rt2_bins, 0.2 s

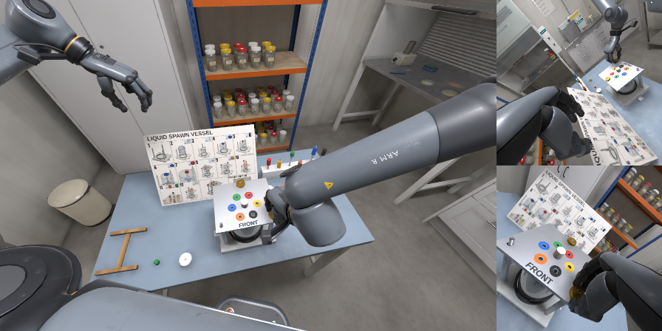R 374 -17 198, 4 2 -100, 91 42 4, 21, tips 16 28 123, 25 65 124, 6 65 124, -13 41 60. L 523 421 412, 0 0 -100, -33 94 0, 40, tips 16 -18 123, 26 -75 125, 6 -75 125, -13 -40 67. Base. Head 10 48. Camera 127 14 671, 66 12 -74, 18 -98 0

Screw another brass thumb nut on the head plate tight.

0 129 128 128 127 128 51 239 129 131 126 128 126 127 128 126 127 128 129 127 128 128 128 128 128 128 148 128 128 128 128 128 128 128 128 128 128 128 128 128 128 128 128 128
